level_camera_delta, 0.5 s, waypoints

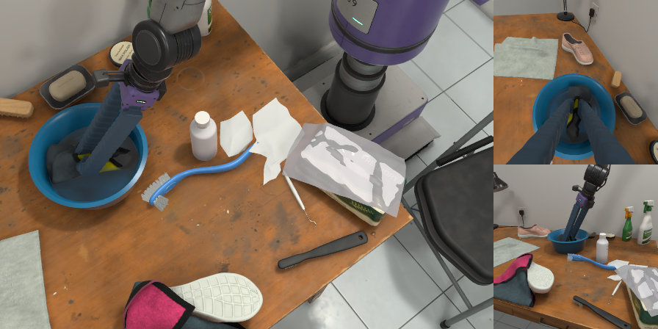R -308 1090 532, -49 87 -10, -21 -1 98, 10. Camera 1153, 3 90 43, 100 -3 0

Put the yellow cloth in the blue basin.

R500505500500501500495
